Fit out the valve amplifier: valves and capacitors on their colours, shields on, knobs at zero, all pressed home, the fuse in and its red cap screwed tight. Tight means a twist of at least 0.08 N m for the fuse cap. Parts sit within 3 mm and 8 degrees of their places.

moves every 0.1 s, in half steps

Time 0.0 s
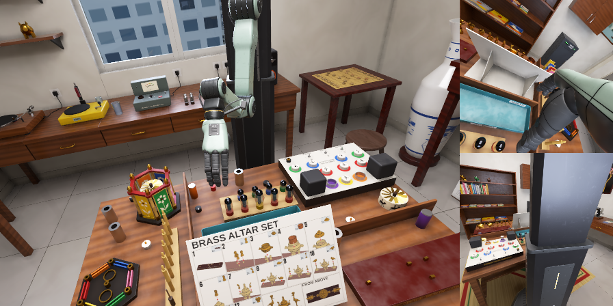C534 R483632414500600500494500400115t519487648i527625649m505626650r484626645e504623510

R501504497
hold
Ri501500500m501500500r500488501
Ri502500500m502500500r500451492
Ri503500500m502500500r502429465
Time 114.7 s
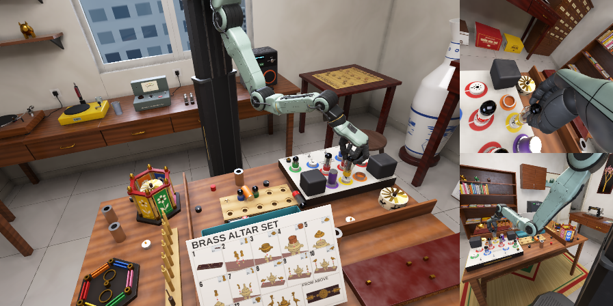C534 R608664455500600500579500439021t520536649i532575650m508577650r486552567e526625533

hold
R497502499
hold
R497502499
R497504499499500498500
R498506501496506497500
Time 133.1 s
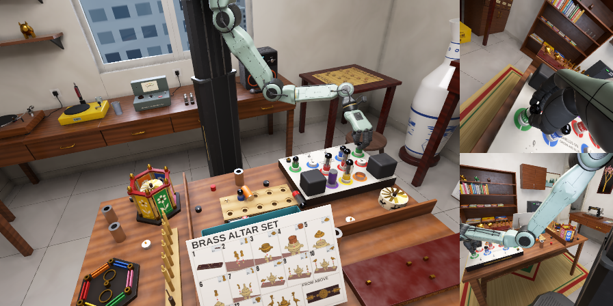C534 R640680501505600494520493402017t517537648i530573650m507572649r487551568e543625559

hold
R497522499
R497510499
R499510498
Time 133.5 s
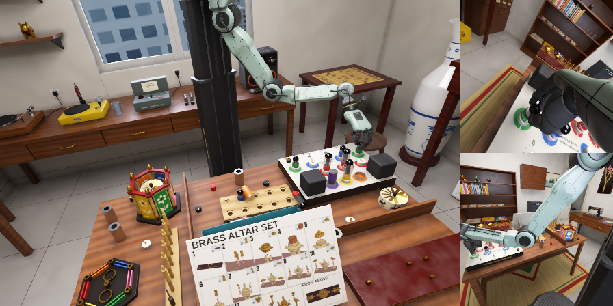C534 R640680501505600494520493402017t517537648i531573650m507573649r487551568e544625559

hold
hold
R497510499502504499500
R497510499502508499500
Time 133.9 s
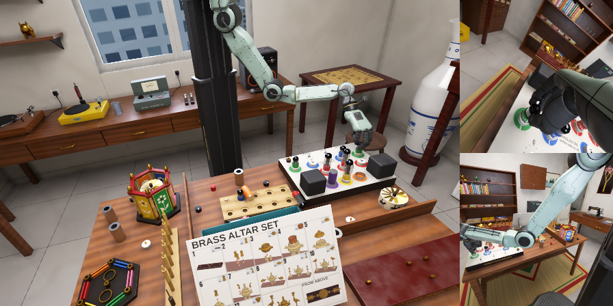C534 R640679501505600495517494402017t517537648i531573650m507573649r487551568e543625559

R497510499501508502500
R498510501499510503500
R498510501500510500500
R497510499500510500500
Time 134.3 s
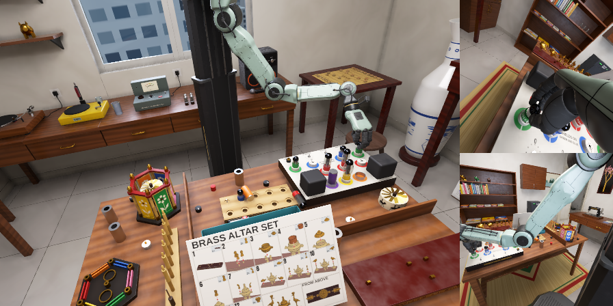C534 R640680501505600494510494401017t516537648i531573650m507573649r487551568e545624559

R497510499501510502500
R498510501501508502500
R498508501500506500500
hold
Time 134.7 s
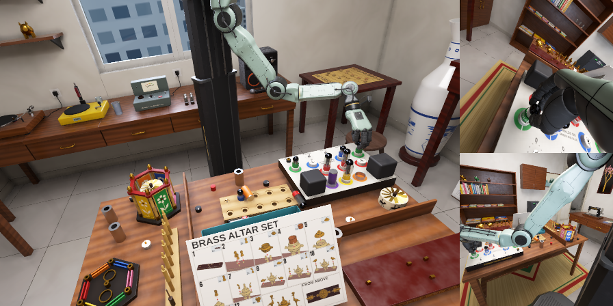C534 R640680501504600494505494400017t515537648i531573650m507573650r487551568e547623559

hold
R497506499501500502500t507527491i497485495m500486494
R497504499t502510498i499495499m500495499
Rt499500500i500501500m500501500
R497502499t500499500
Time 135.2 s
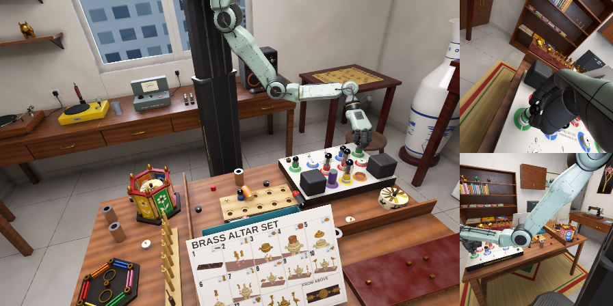C534 R640679501504600494505494400019t515536648i531574651m507574650r487551568e547623559

Rm500501499
R497498499t500500499i500500499
R495484498t500498500i500503500m500502500
R486470496t501494500i499508499m500507500r500499503
